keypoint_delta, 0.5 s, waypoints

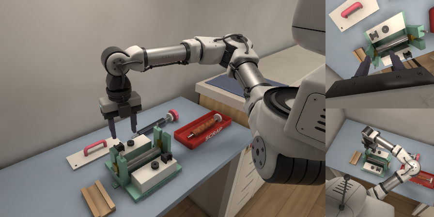R -121 377 509, 0 100 0, 88 0 47, 54. Base. Camera 555, 0 50 87, 100 0 0

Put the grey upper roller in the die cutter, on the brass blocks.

R544531617497502546514499461 B500500500
